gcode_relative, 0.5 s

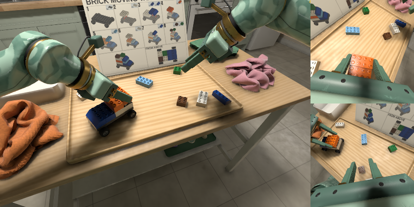R 560 -261 149, 43 44 -79, 71 -71 0, 37. L 578 -50 86, 25 -58 -77, -92 -40 0, 62. Base. Head -21 45. Camera 225 -29 379, 66 -25 -71, -35 -94 0

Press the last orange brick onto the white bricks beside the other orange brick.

T2 G91 G1 X-0.8 Y0.3 Z-4.0 A0.0 B0.0 C0.0 S47.6
